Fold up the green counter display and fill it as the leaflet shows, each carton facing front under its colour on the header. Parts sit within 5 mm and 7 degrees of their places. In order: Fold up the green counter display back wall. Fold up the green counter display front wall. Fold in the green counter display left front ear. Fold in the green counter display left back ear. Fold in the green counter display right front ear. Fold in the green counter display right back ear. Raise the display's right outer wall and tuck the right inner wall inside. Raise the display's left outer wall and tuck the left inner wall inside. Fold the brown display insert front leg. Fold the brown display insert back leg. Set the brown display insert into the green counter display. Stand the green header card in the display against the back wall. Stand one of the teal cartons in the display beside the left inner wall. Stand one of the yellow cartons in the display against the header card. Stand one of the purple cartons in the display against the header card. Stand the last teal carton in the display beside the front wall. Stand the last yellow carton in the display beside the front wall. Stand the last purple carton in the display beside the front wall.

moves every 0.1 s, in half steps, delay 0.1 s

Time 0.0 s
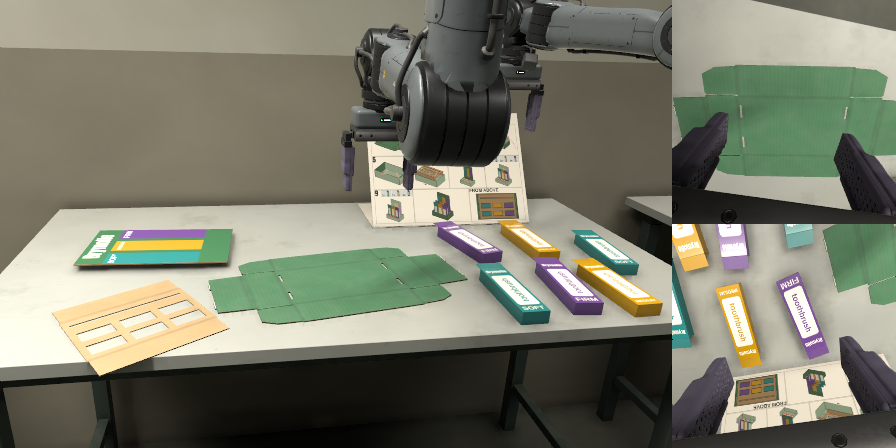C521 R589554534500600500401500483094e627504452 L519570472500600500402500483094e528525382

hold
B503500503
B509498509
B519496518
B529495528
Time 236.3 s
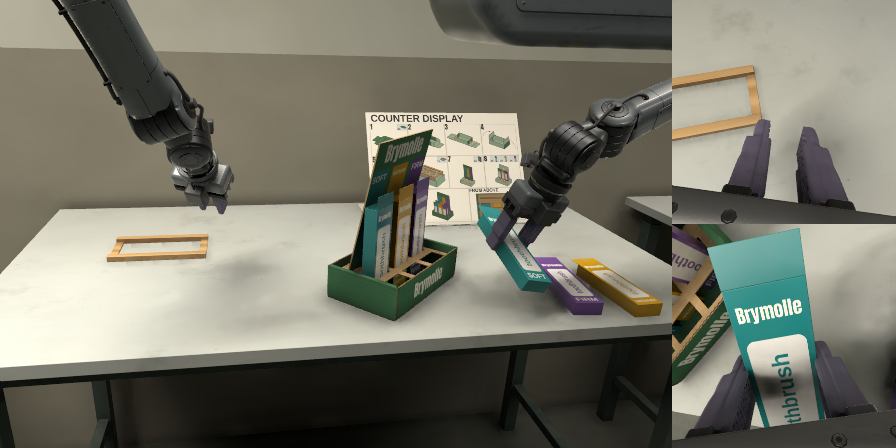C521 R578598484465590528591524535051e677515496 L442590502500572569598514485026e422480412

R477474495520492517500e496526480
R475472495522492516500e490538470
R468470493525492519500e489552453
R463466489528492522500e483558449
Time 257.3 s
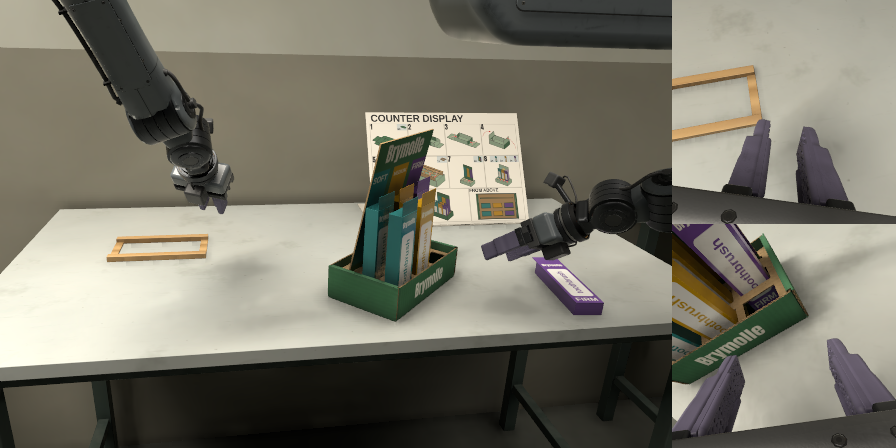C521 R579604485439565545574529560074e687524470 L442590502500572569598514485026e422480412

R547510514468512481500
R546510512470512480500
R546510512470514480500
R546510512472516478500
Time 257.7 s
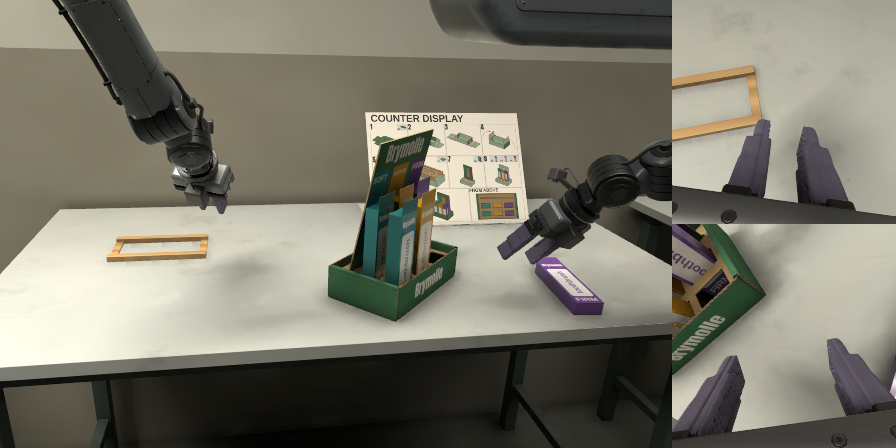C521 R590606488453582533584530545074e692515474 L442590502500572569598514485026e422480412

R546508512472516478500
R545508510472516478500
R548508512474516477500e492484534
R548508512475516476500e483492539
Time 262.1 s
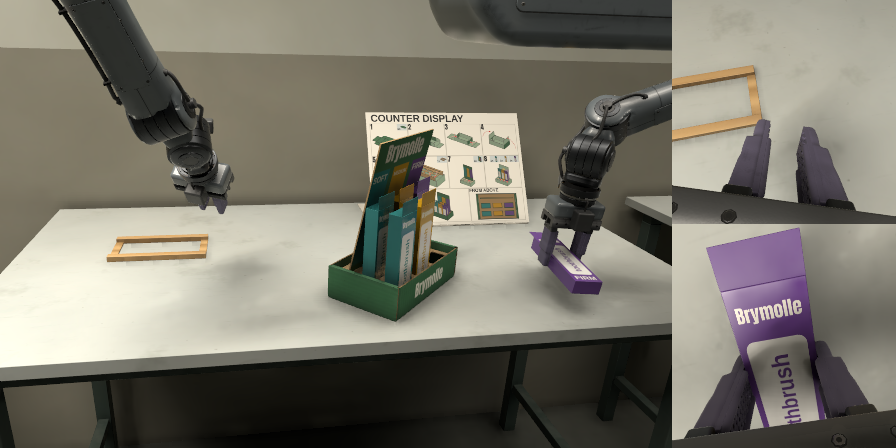C521 R609611496489599512599510511051e688512486 L442590502500572569598514485026e422480412

R459474505529490524500
R458470507528490522500
R460468507530488522500
R461466509532488521500
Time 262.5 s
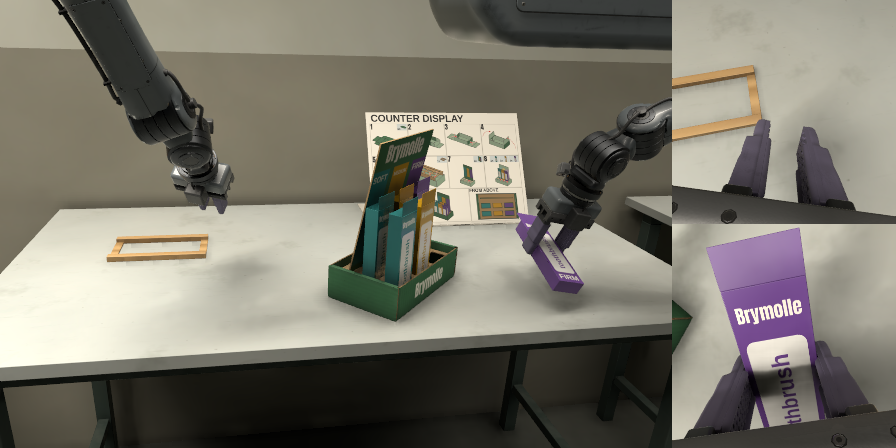C521 R600605497471591530595523523051e694509479 L442590502500572569598514485026e422480412

R462464506532490521500
R462462506532490521500e497518484
R460462507532488519500
R460460507533488519500
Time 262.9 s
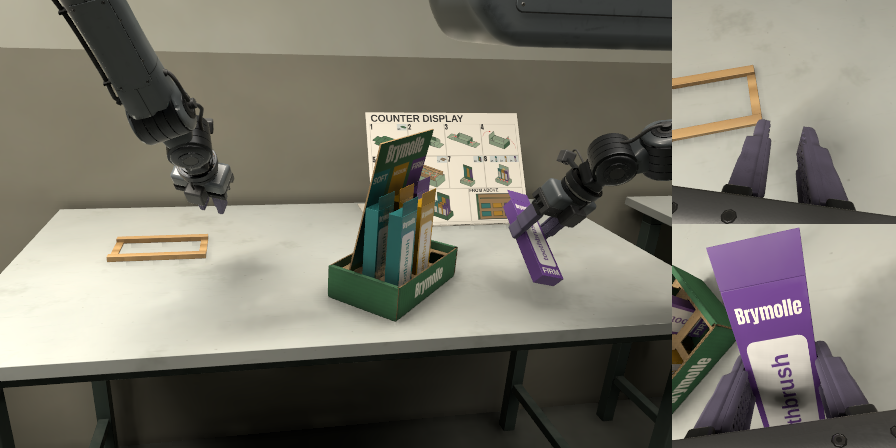C521 R591597498455576547588529537051e694513475 L442590502500572569598514485026e422480411

R461460504533488519500
R461460502533488517500
R459460503533490517500
R459460503533490517500
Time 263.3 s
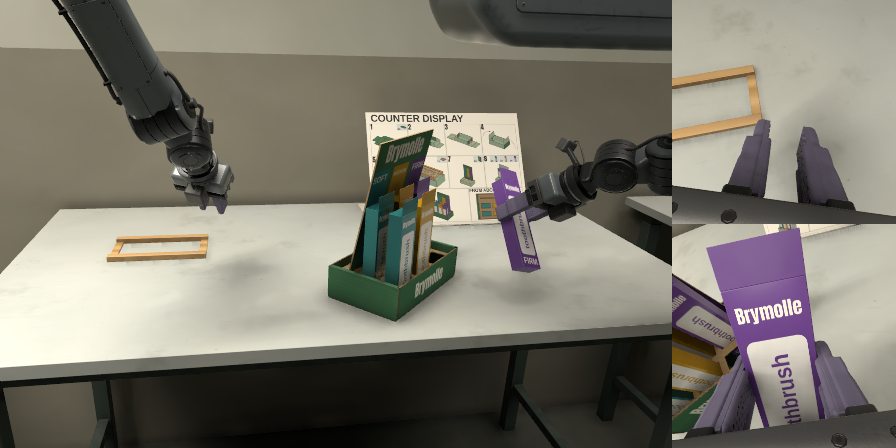C521 R582588499442556559580529552051e691519472 L442590502500572569598514485026e422480412

R459462503533488517500
R458464501532488519500
R458468501532490519500
R456472500531490517500
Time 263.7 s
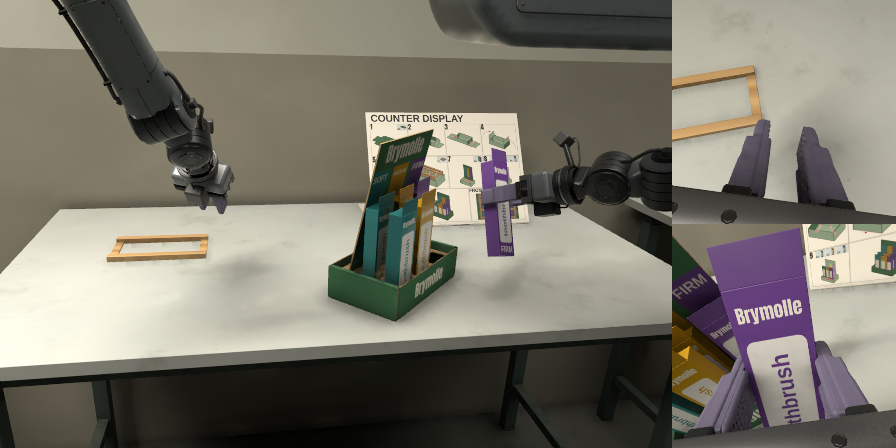C521 R573580499430532564572525565051e686525470 L442590502500572569598514485026e422480412

R455476498531490517500
R456480500532490519500e460534507
R455486498532490519500
R451492499530492520500
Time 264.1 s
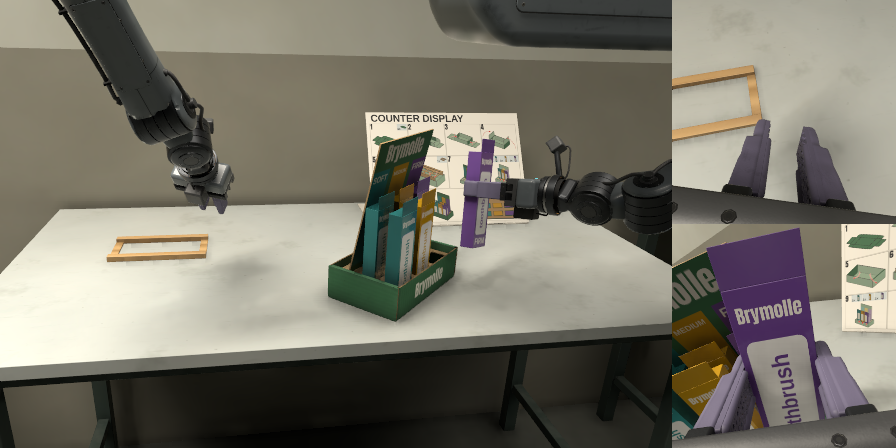C521 R563575499423507563563517576051e678532471 L442590502500572569598514485026e422480412

R451502497528492522500
R454508496526492521500
R466510499520494515500
R479510499511496509500
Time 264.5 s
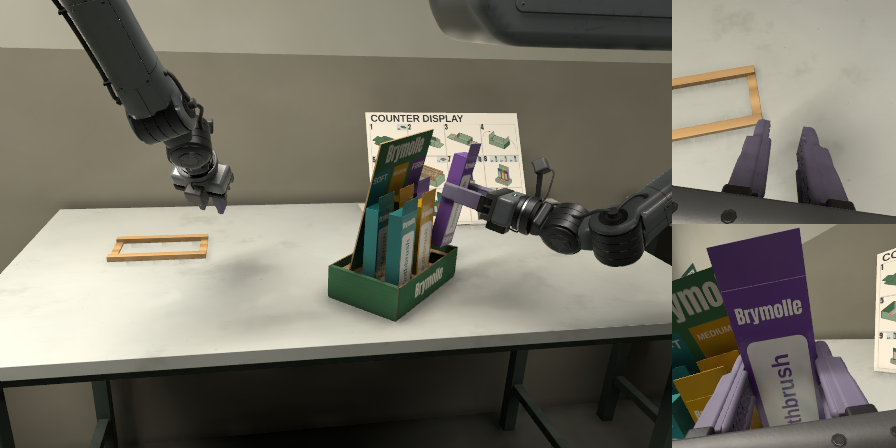C521 R554576499420483558557511582051e666541469 L442590502500572569598514485026e422480412

hold
hold
hold
hold
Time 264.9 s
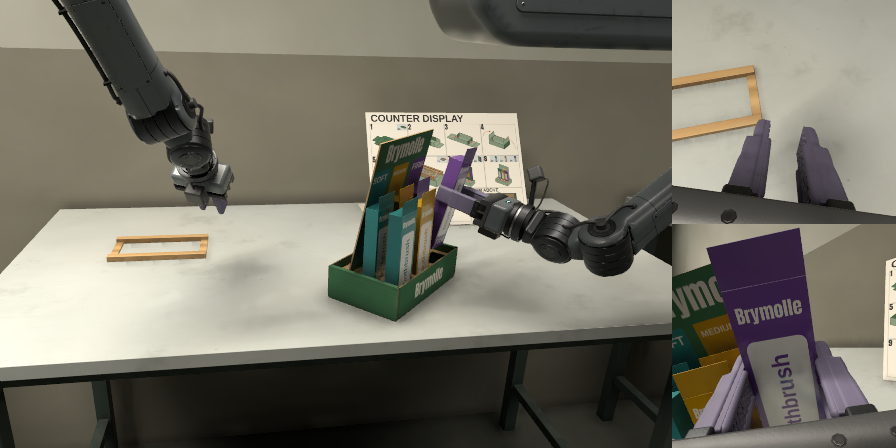C521 R553577498420481557556510582051e664542469 L442590502500572569598514485026e422480412

R504516505500502500500
R506532506
R503532503
R501524504
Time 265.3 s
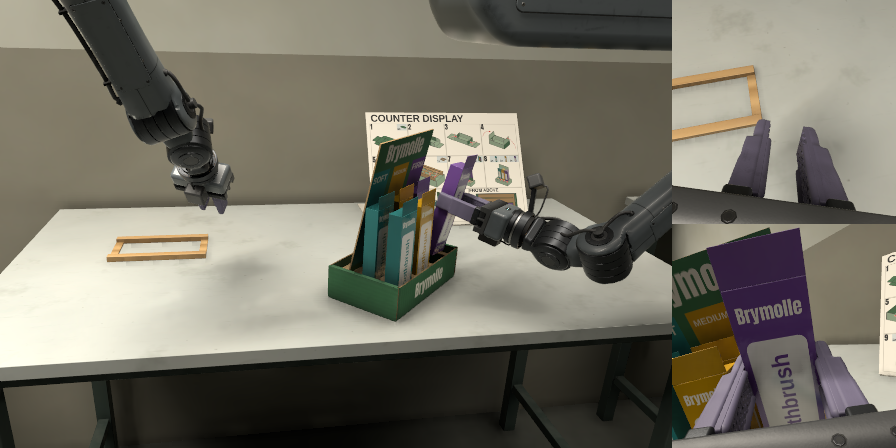C521 R553582499420481557557510582051e662544467 L442590502500572569598514485026e422480412

R506514504
R509508503
R501508504499502492500
R489514504498502486500
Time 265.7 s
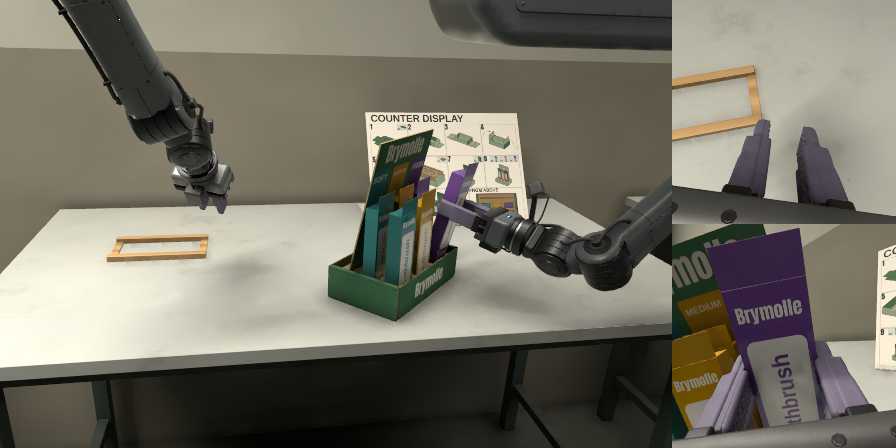C521 R554585500420483558557509581051e662544467 L442590502500572569598514485026e422480412

R478520503497500478500
R475522502498500475500
R485514501499500484500
hold
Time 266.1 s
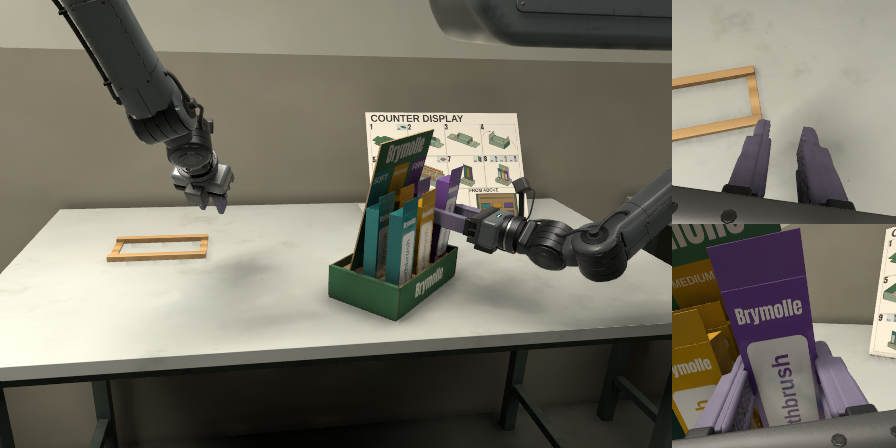C521 R550589501419495558558502581051e662543469 L442590502500572569598514485026e422480412

hold
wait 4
R501498502
hold
hold
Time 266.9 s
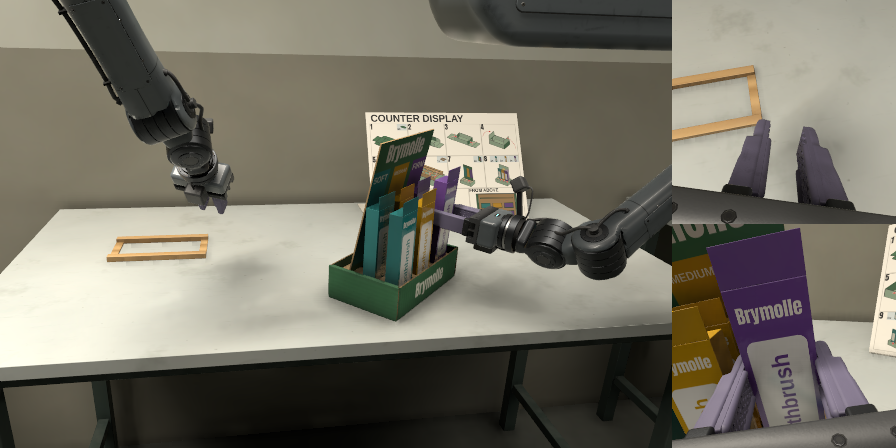C521 R550589501419496558558502581051e662543470 L442590502500572569598514485026e422480412

hold
R496518499499500496500
R491534499499500492500
R491534499499500492500
R496524499
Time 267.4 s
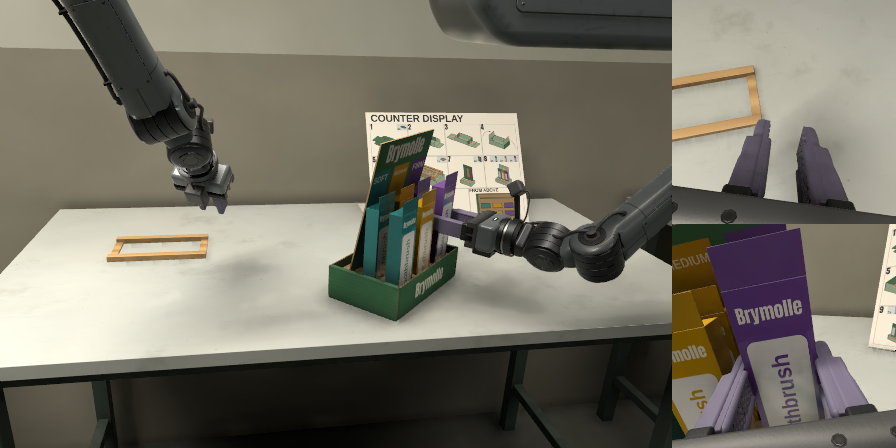C521 R549593500419499558558500581051e660544469 L442590502500572569598514485026e422480412

R500516500
R500510500500500500510
Re493500504
hold
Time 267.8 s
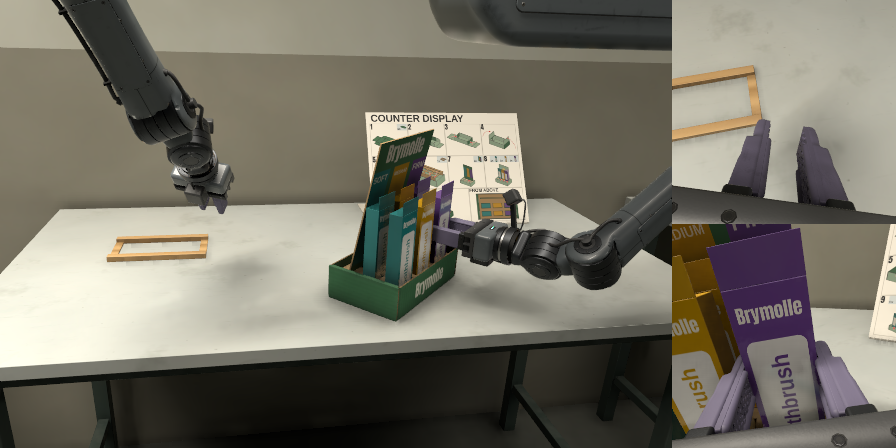C521 R549596500419500558558500581051e658545468 L442590502500572569598514485026e422480412

hold
hold
hold
R504500499
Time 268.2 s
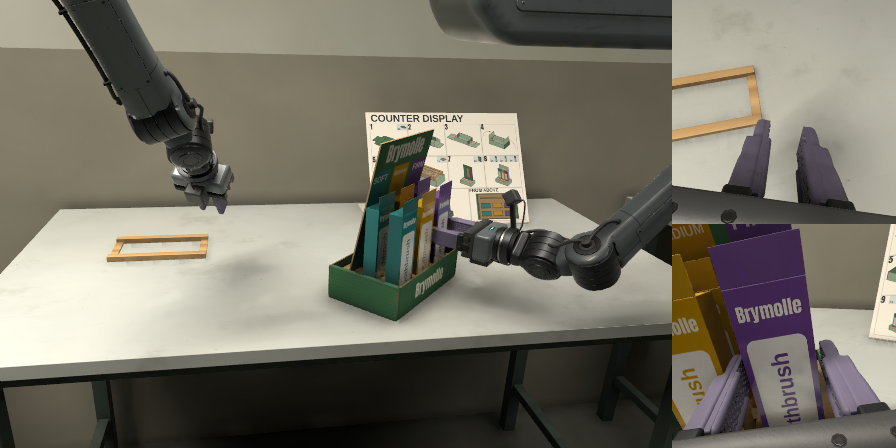C521 R548596500419500558558500581061e658545469 L442590502500572569598514485026e422480412

R512500492
R522500484
R537500473
R553498462
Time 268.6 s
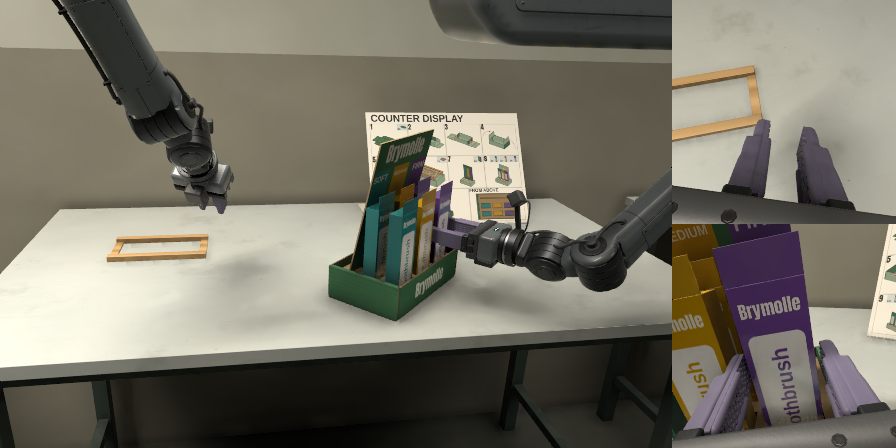C521 R552596498419500558558500581061e662544467 L442590502500572569598514485026e422480412

R570494450
R578488443
R575480446
R562474457
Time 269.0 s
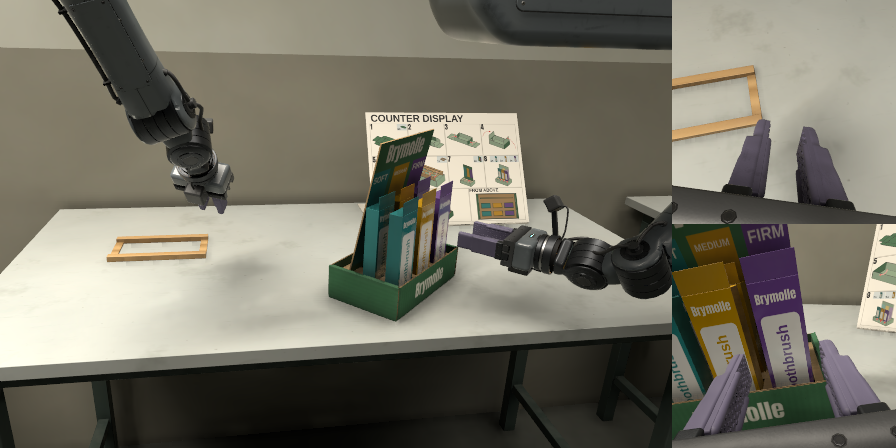C521 R568595487419500558558500581061e673539462 L442590502500572569598514485026e422480412

R534482474
R510494492
hold
hold
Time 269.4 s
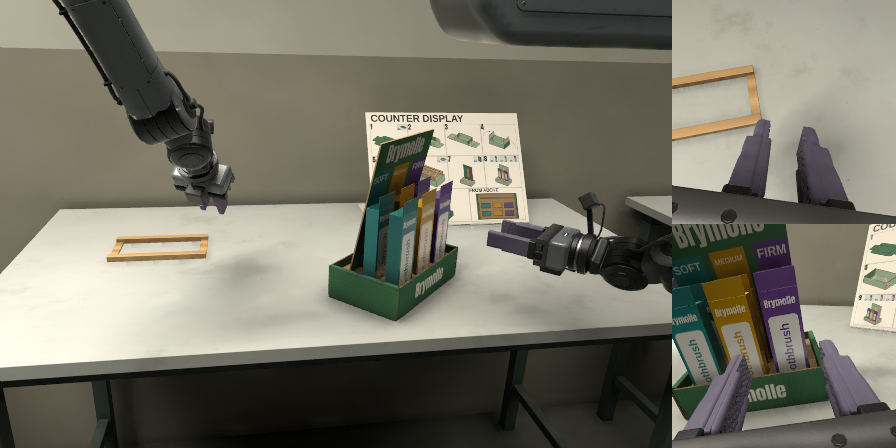C521 R574591482419500558558500581061e677536461 L442590502500572569598514485026e422480412

hold
hold
L534484482509508495528
L568468463517514488500
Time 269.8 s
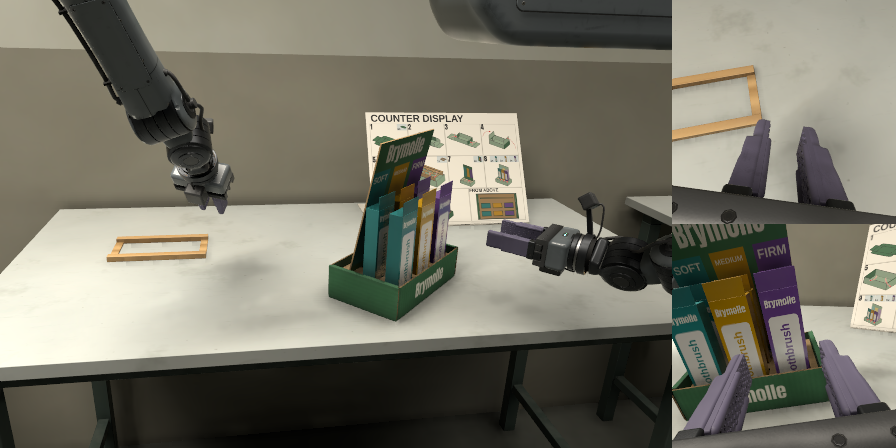C521 R574592482419500558558500581061e677536461 L443590502501571570598514484026e422479411

L584460449520518485500
L592454447524520484500
L596452447526520483500
L596454446526520483500
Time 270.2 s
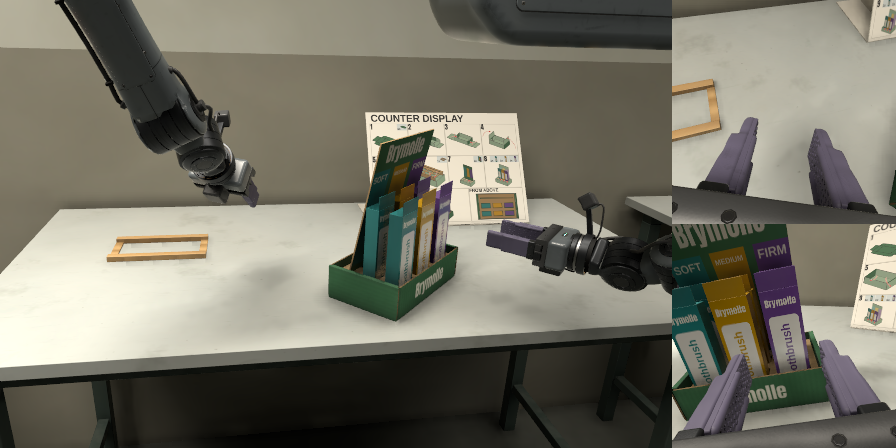C521 R574592482419500558558500581061e677536461 L462580491519558579596506472054e422475408

L596454446526520483500
L596452446526522483500
L595452444526522483500
L595452444526520483500
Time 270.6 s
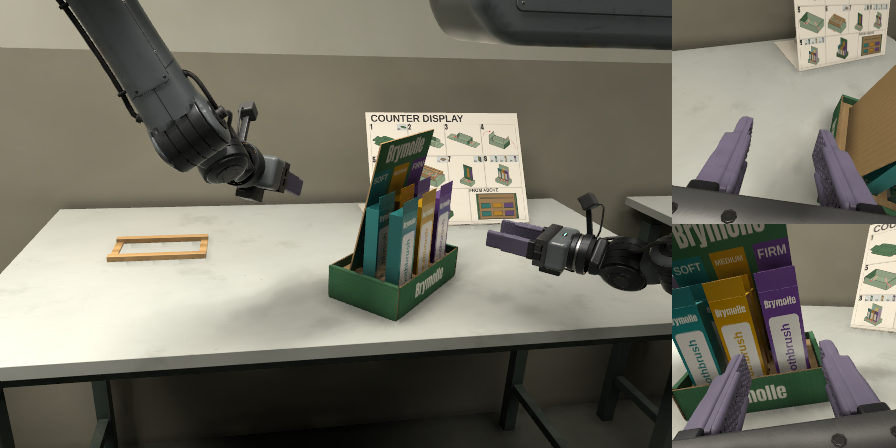C521 R574592482419500558558500581061e677536461 L483570479538539584591501459054e422478407

L595450444526520483500
L593452442526520483500
L584458447524518484500
L570464456521514487500
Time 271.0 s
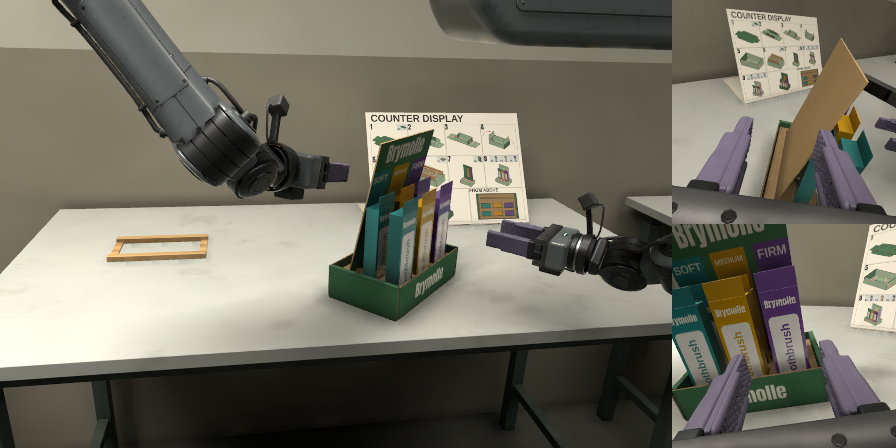C521 R574592482419500558558500581061e677536461 L503559467553517583584500446054e424485405

L539478477512508492500
L512492492
hold
hold
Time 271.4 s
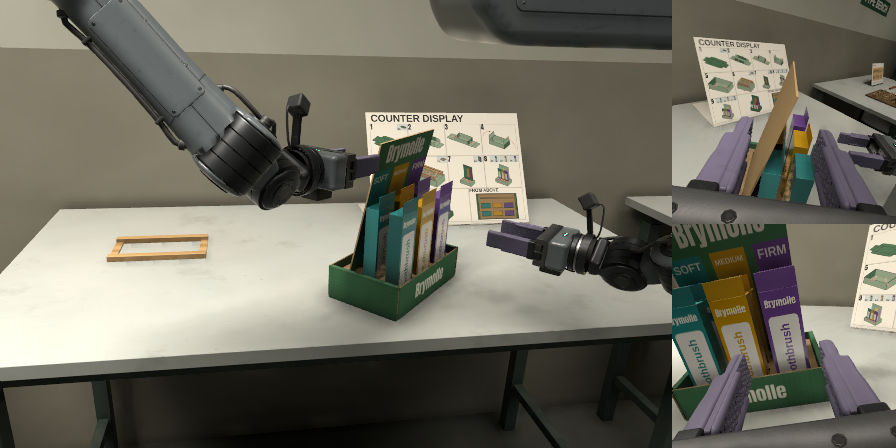C521 R574592482419500558558500581061e677536461 L510555462558509581582500442054e424488404

L530506532500502500500
L555510564e510552518
L553508567
L537506549
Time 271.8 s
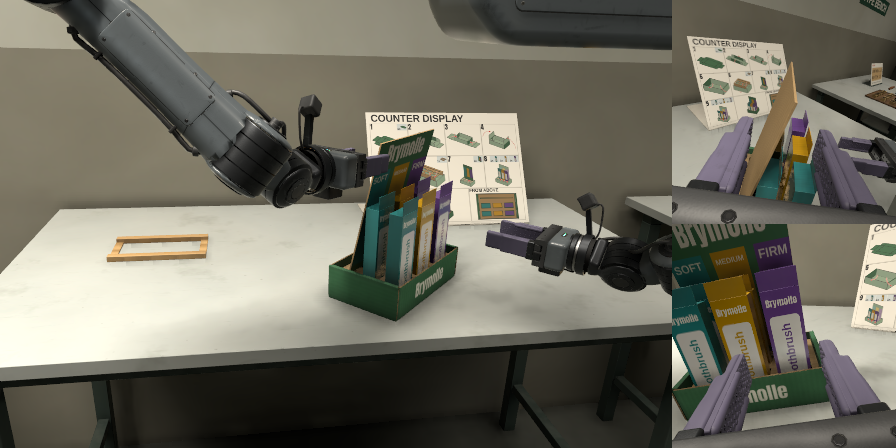C521 R574592482419500558558500581061e677537461 L518557471558508581581500441054e426496407

L518504524
hold
hold
L497500499498500501460
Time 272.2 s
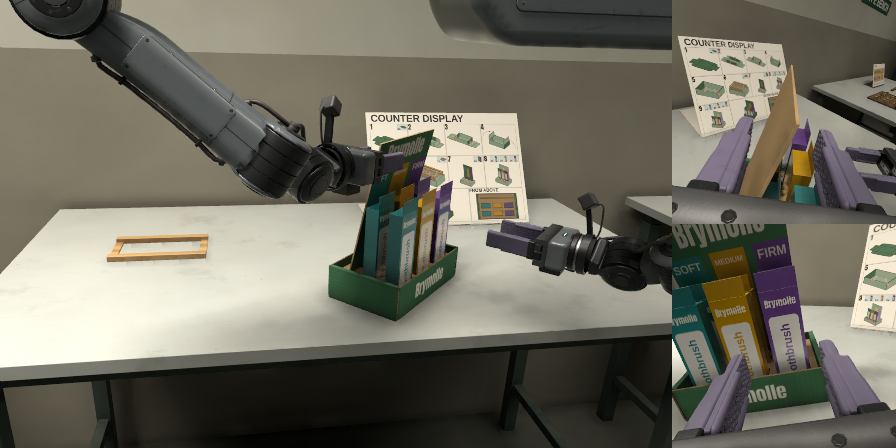C521 R574592482419500558558500581061e677536461 L521557476558508581581500441054e427499408

L500500500500500500460
L500500500500500500460
hold
hold
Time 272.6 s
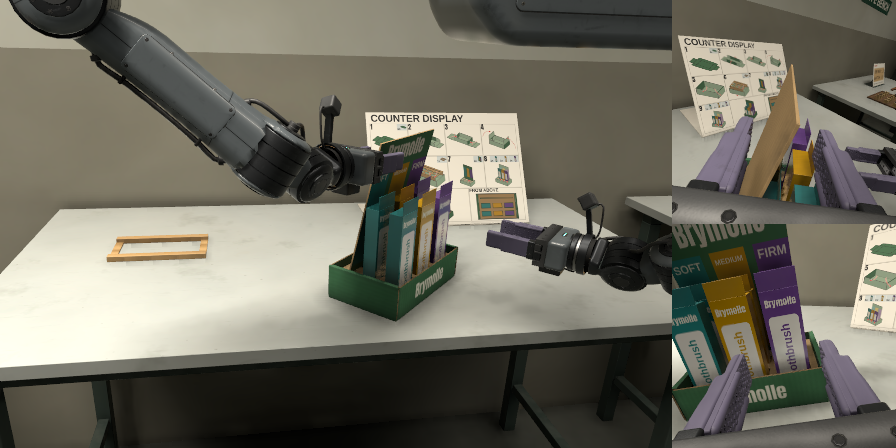C521 R574592482419500558558500581061e677536461 L521557476558509581581500441052e427499408

L500500500500500500467
hold
hold
L498500501
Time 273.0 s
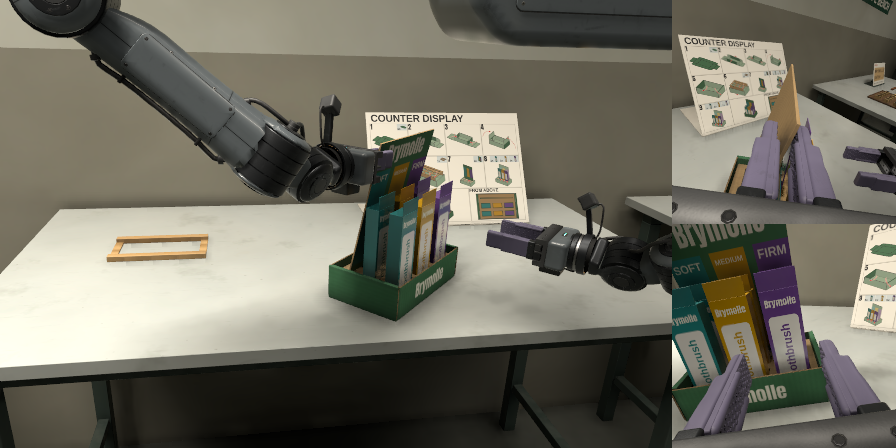C521 R574592482419500558558500581061e677536461 L521557476558509581581500441014e427499408

L493500504
L487500511
L482500514
L482500514
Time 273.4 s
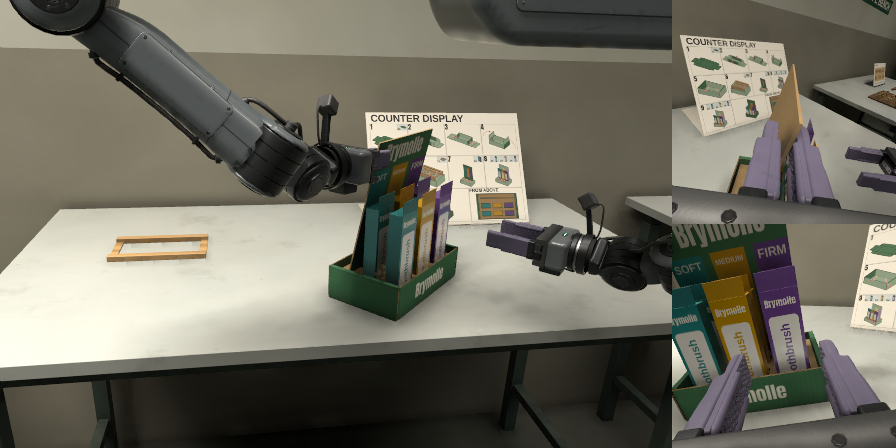C521 R574592482419500558558500581061e677536461 L519557477558509581581500441012e426497408

L481500513
L481500513
L483500514
L483500514
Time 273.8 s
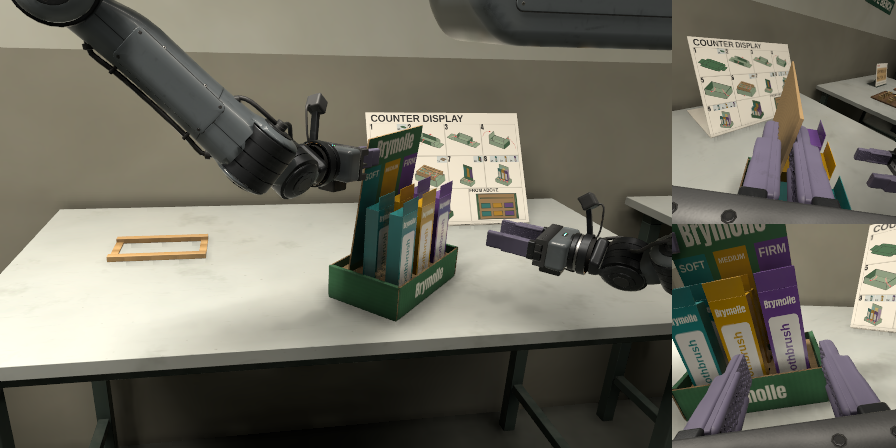C521 R574592482419500558558500581061e677536461 L515557480558509581581500441012e425495408

L483500512
L483500512
L485500511
L490500508
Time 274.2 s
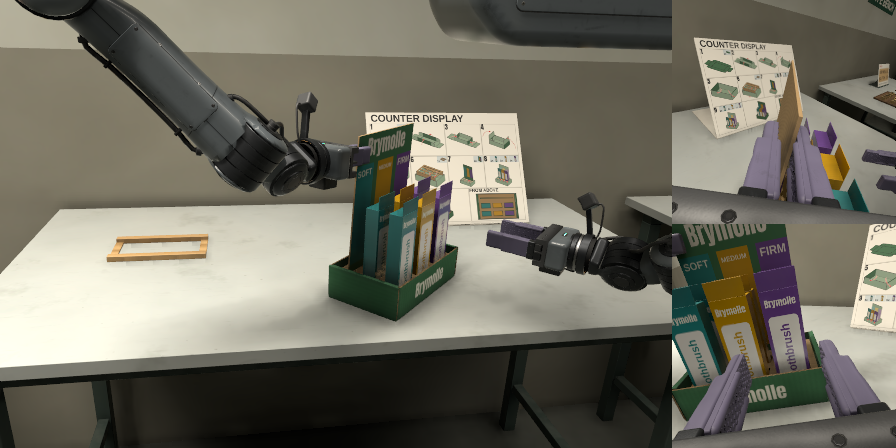C521 R574592482419500558558500581061e677536461 L511558483558509581581500441012e425493409

L495500504
L496500501
hold
hold
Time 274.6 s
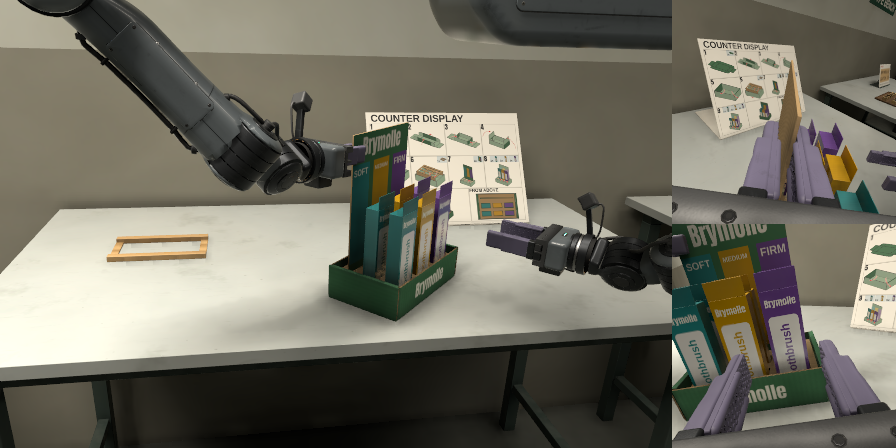C521 R574592482419500558558500581061e677536461 L510557484558509581581500441012e425492409

hold
L500500500500500500540
L500500500500500500540
L500500500500500500540
L500500500500500500540
L500500500500500500540
L500500500500500500527
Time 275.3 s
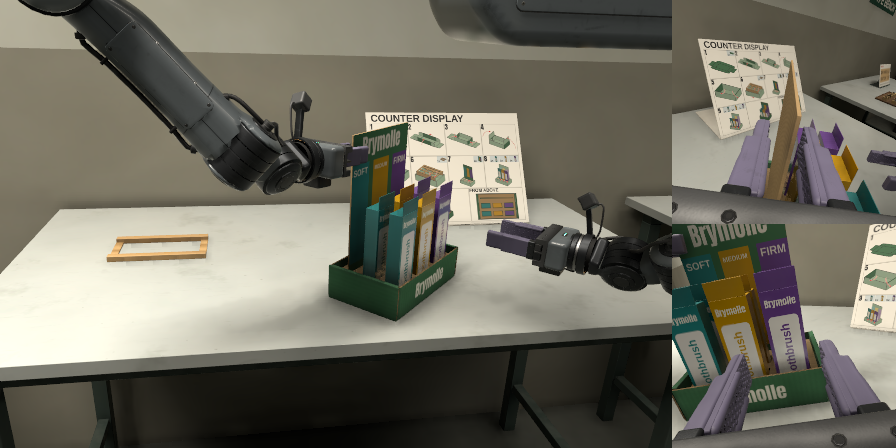C521 R574592482419500558558500581061e677536461 L510557484558509581581500441041e425492409

hold
hold
L499500498
L489498485
L477496468
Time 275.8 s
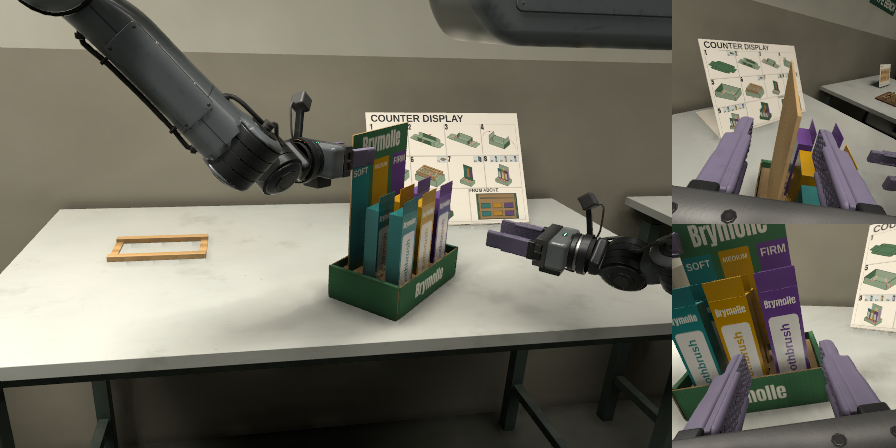C521 R574592482419500558558500581061e677536461 L509557483558509581581500441054e424491409

L462494447
L451492434
L447494429
L451494434
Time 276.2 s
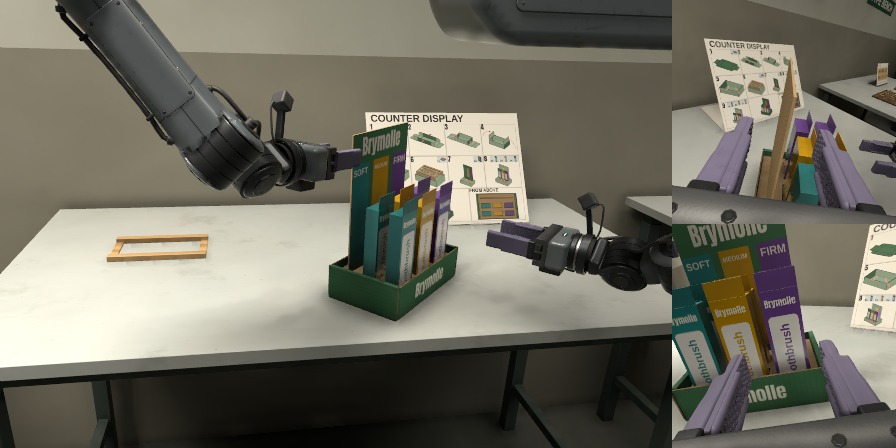C521 R574592482419500558558500581061e677536461 L500556471558509581581500441054e423482406

L470496459
L491498486
hold
hold
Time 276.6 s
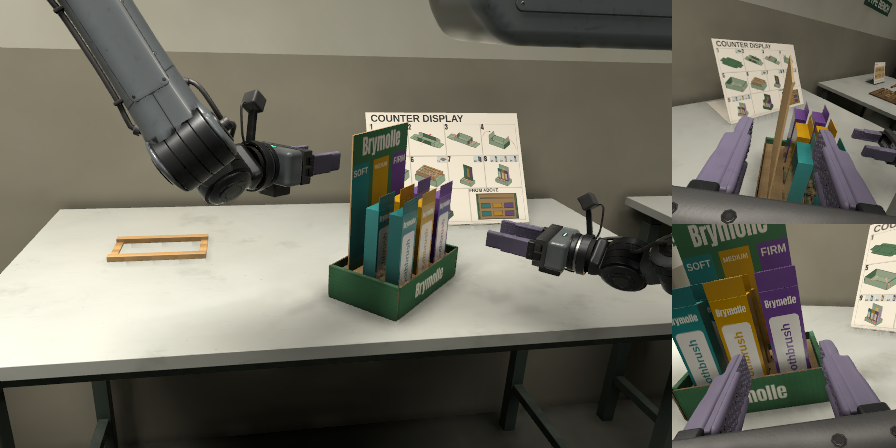C521 R574592482419500558558500581061e677536461 L495555464558509581581500441054e423479405

hold
hold
hold
hold
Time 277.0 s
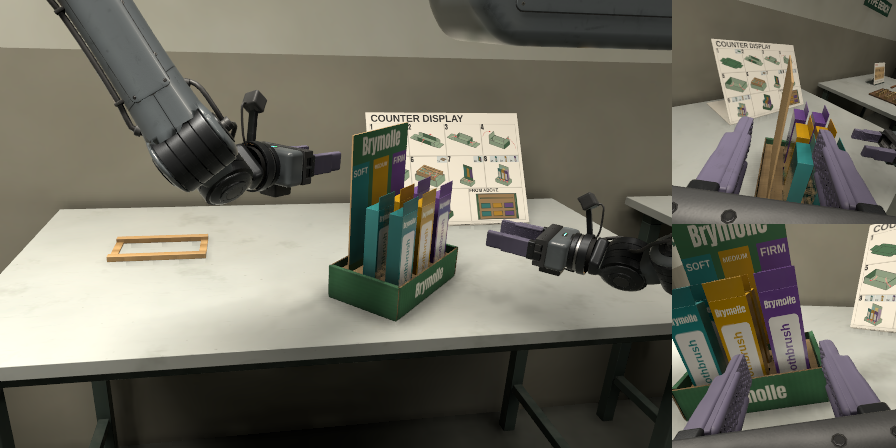C521 R574592482419500558558500581061e677536461 L495555464558509581581500441054e423479405

hold
hold
hold
hold
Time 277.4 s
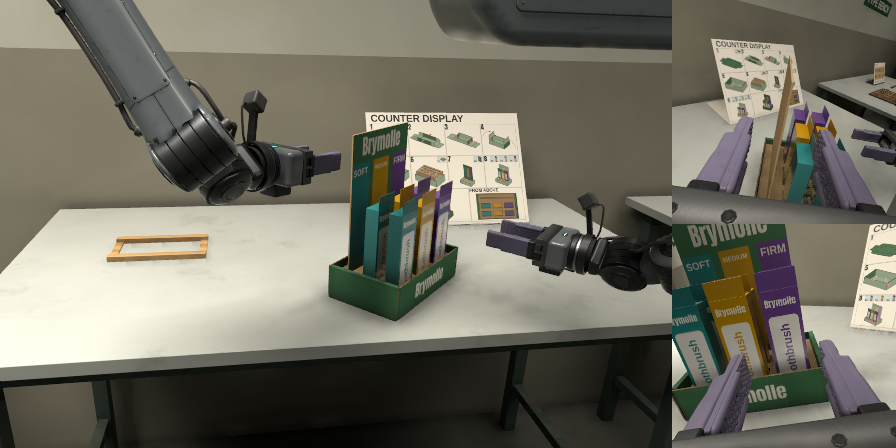C521 R574592482419500558558500581061e677536461 L495555464558509581581500441054e423479405

done
